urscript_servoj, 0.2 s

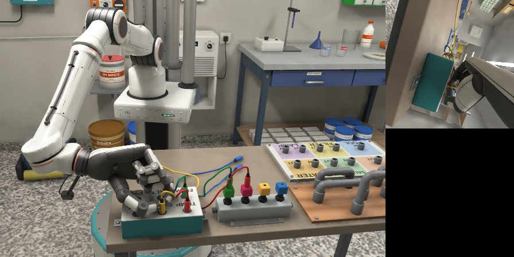R joints 7 61 67 -70 -106 9, 773 190 74, 58 75 -31, -77 63 7, 0, tips 23 53 154, 26 79 157, 9 64 89, -14 61 79, -31 60 72. Torso joints 526. Base. Camera 1348 289 547, -90 -7 -43, -9 100 3
servoj([0.1224, 1.0612, 1.1770, -1.2209, -1.8586, 0.1621])
rq_move(255)
set_thumb([0.023, 0.053, 0.154])
set_index([0.026, 0.079, 0.157])
set_middle([0.009, 0.064, 0.089])
set_ring([-0.014, 0.061, 0.079])
set_little([-0.031, 0.060, 0.072])
set_torso([0.526])
set_base([0.000, 0.000, 0.0000])

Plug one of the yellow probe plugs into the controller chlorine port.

servoj([0.1222, 1.0591, 1.1784, -1.2192, -1.8585, 0.1615])
set_thumb([0.027, 0.070, 0.146])
set_index([0.030, 0.063, 0.148])
set_middle([0.009, 0.063, 0.090])
set_ring([-0.014, 0.060, 0.080])
set_little([-0.030, 0.059, 0.073])
set_base([0.000, 0.000, 0.0003])
